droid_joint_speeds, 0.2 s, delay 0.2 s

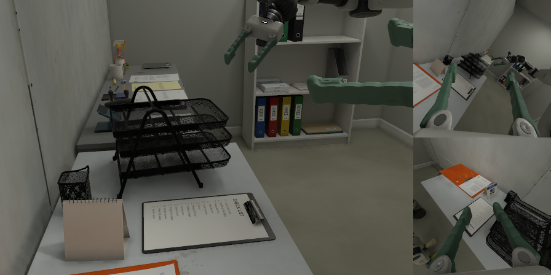R joints 0 73 23 118 -44 10 -127, 524 -415 382, 62 59 -52, 76 -62 21, 56. L joints 41 55 -18 121 -37 18 -93, 518 163 482, 34 -94 -7, -85 -34 40, 124. Torso joints 524. Camera 761 580 561, -13 -92 -36, -99 15 -1

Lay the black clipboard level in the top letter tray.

[0.57, 0.36, -0.86, -0.01, 0.27, -0.06, 0.15, 0.55, 0.01, 0.00, -0.01, -0.02, 0.00, 0.01, -0.01, 0.00, 0.000]
